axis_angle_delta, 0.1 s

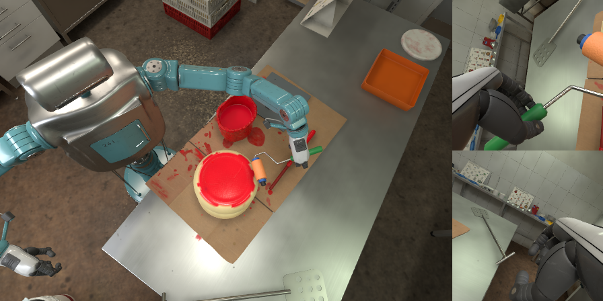R 422 -332 309, 24 36 -90, 91 23 34, 17, tips 17 24 107, 17 70 108, 6 44 74. L 589 488 331, 4 29 -95, -94 35 7, 15, tips 16 -29 124, 22 -60 125, 4 -60 125. Base. Camera 670 84 1160, -28 24 -93, 58 82 4

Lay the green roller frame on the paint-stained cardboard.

right position: 0.0 0.0 0.0; rotation: -0.93 -0.04 -0.37 0.1; gripper: 1.8; thumb: 0.0 0.0 0.0; index: 0.0 -0.1 0.0; middle: 0.0 0.0 0.0
left position: -4.1 4.9 -1.7; rotation: -0.60 0.15 0.79 9.5; gripper: 0.0; thumb: 0.0 -2.0 -0.7; index: -0.1 1.5 -0.6; middle: 0.1 0.7 -0.2
base: 0.0 0.0 0.0
